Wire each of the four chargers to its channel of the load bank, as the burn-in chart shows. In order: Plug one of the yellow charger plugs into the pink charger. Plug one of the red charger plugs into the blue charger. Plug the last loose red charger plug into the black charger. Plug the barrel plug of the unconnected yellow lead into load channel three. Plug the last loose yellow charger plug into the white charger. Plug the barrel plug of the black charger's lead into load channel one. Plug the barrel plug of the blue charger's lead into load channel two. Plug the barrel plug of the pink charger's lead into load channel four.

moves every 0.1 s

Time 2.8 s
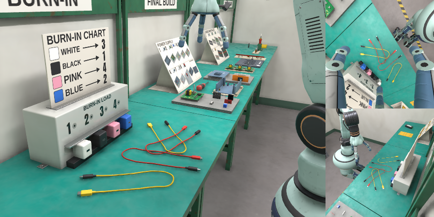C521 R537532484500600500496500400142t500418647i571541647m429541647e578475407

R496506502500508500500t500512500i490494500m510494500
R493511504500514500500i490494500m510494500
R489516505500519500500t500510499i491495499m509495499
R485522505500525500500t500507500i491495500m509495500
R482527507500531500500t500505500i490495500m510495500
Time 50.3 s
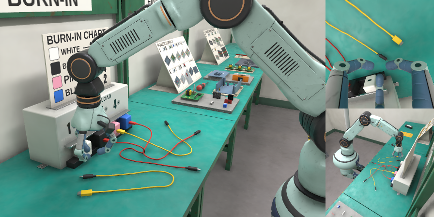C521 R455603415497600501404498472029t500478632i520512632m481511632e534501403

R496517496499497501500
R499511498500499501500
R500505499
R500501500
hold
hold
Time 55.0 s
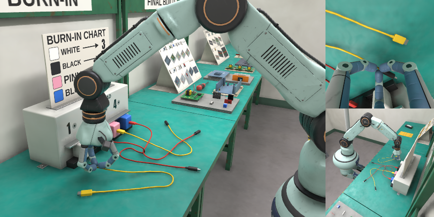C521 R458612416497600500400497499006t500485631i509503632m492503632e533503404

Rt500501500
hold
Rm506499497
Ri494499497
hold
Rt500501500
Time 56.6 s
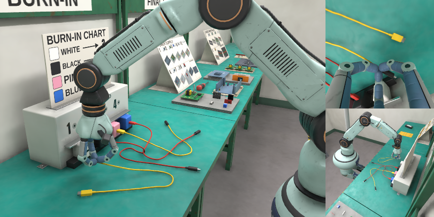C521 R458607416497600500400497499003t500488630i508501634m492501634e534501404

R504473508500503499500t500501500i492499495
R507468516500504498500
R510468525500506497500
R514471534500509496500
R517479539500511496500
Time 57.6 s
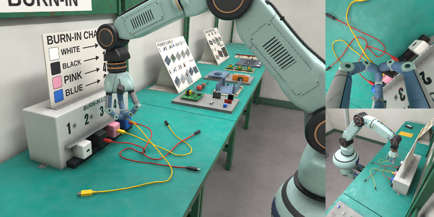C521 R474588453509599496407510534003t500488630i509501634m493501634e542497417

R512505538499510496500
R503506534499508497500
R492506526500505498500
R483504516
R482503509
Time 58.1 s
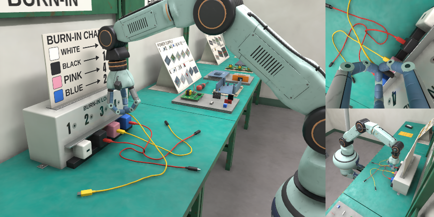C521 R473591467513599493411514543003t500488630i509501634m493501634e537506426

R484502507
R488501506
R492501504
R496500502
R499500501
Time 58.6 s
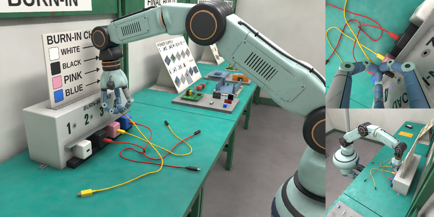C521 R468591469513599494411514543003t500488630i509501634m493501634e533513429

R500500501500501500500
hold
R500500500500500500500
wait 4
R498500501500499501500
R497500502501498502500
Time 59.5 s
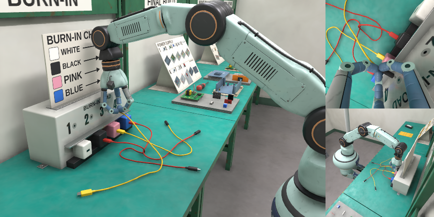C521 R467591470512599494411514543003t500488630i509501634m493501634e533513429

R497501502501498501500
R497500502500498501500
R497501503
R497502504
R496501503502500502500
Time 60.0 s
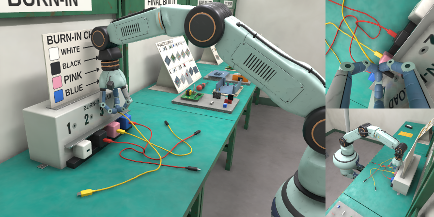C521 R466592471511599495410512541003t500488630i509501633m493501634e532515430

R495500503503500504500
R496499502501500504500
R498499501i491500496
Rt500501500m508500496
hold
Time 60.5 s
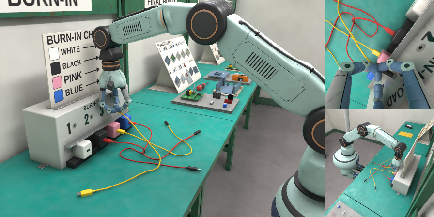C521 R465592472507600497409507541003t500488631i508499634m492499634e533513430

hold
Rm509500495
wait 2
R497500501503501505500
R495500502505501509500
R494498502505501511500
R493498504505501511500t500502499
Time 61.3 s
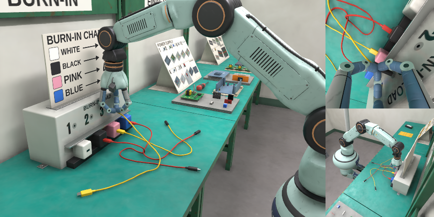C521 R464592472496600502409496542004t500487631i508498634m492498633e537507427

R492499504504500510500
R492499503503500507500
R493498503
hold
R495499502
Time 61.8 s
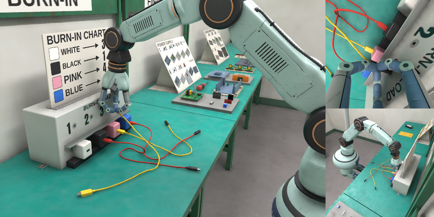C521 R462592473487599506410486542005t500486631i509496633m492497633e539503425

R498499501
R500500500
R502500499
hold
R500500500
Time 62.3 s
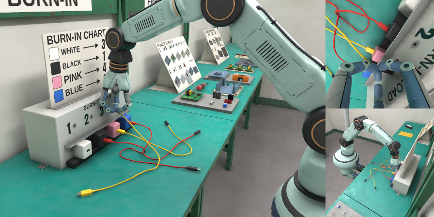C521 R463592473486599507411485542003t500488631i509500634m493500634e541501424

R500500500
hold
hold
Rt500501500m508500495
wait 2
R501500500t500499500i494500496m506500496
R501499500t500494502i502505498m498505498
R501499500t500488503i511510498m489510498
Rt500487503i513511499m486511499
R502496499t500489501i512510499m487509499
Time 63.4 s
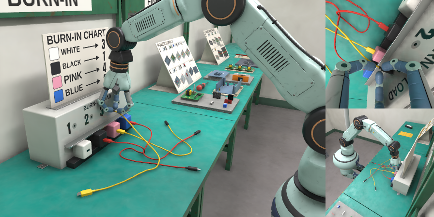C521 R463591473486599507411485542016t500481632i514505632m488506632e541501424

R504492498t500492500i507506500m493505500
R509485496t500498499i502502500
R515481493t500501500
R520481485500498500500
R522484475500496500500
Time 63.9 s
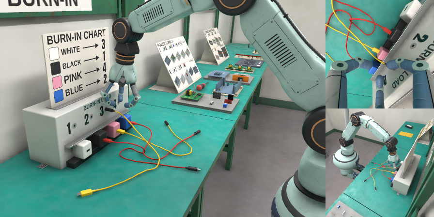C521 R470583469486599507410484541035t500474633i522513632m478513632e548493420

R511492462499491498500
R497500452499485497500
R489504449499483497500
R488502449499483497500
R488500451499483497500
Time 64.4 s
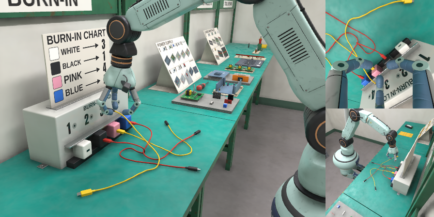C521 R469582443489599503402488517035t500475633i522513632m478513632e550488410

R486500451499483498500
R485502450499483498500
R486504450499483497500
R487508450499483497500
R487512451500483498500
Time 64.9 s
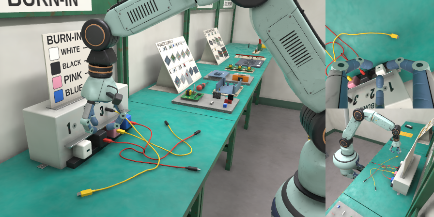C521 R461584416494600499401494484035t500475633i522512632m478513632e545491402

R488521454500485498500
R490529460500487499500
R493534472500491499500
R496535484499495500500
R498531493499497500500
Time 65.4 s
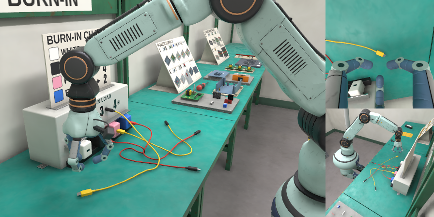C521 R456600397497600498407496464035t500475633i522512632m478513632e536499396

R499525498
R499517500
R500511500
R500505500
R500501500
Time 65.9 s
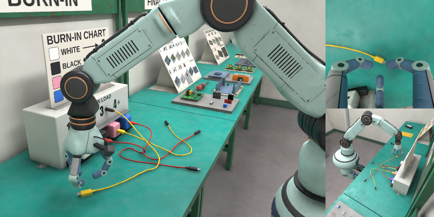C521 R456608397497600498407496463035t500475633i522512632m478513632e533502396

hold
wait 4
R501502501500499500500
R503506503
R506511505501498500500
R507516505501497500500
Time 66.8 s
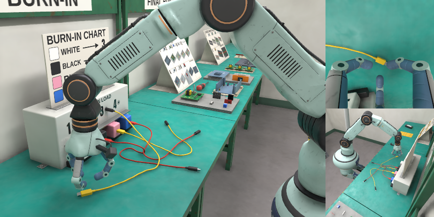C521 R457611398497600499408496461035t500475633i522512632m478513632e533502397

R505517503
R503518502500499500500
R502515501
R501512501
R500508500
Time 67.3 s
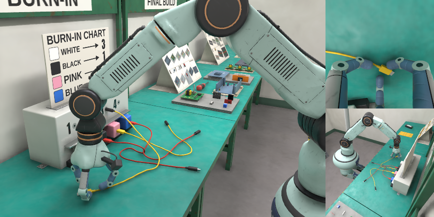C521 R459619399497600499409496459035t500475633i522512632m478513632e531505397

R500505500
R499505500
hold
hold
R499504500t500498502i496498500m504498500
R499505500
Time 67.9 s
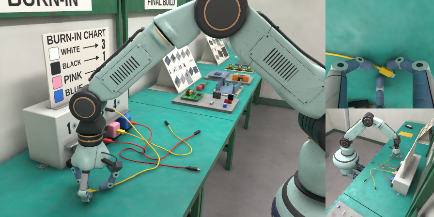C521 R459620399497600499409497459034t500475631i521512632m479513632e530505397

Ri496498500m504497500
Ri496498500m504497500
Ri496498500m504497500
Ri496497500m504498500
Ri500499500m504498500
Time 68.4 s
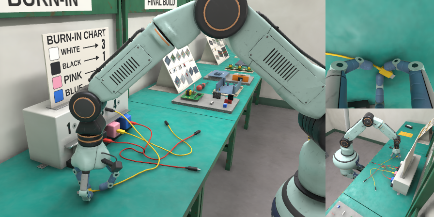C521 R459620399497600499409497459025t500475630i516509633m484509632e530505397

Ri501500500m504498500
R499503500t500501502i498499499m502499499
R499502501t500503501i494497497m504498497
R500499501t500505500i490495495m507496495
R499495500t500506499i490495494m508496494
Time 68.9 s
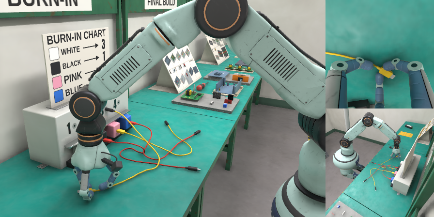C521 R459620399497600499409497459022t500477631i515508633m486507632e530505397

R499491500t500506498i490495494m509496494
R500487500t500504499i489496495m510497495
R501485500i489497495
R501486499t500502500m511498495
R500490500t500502500i489498495m511497495
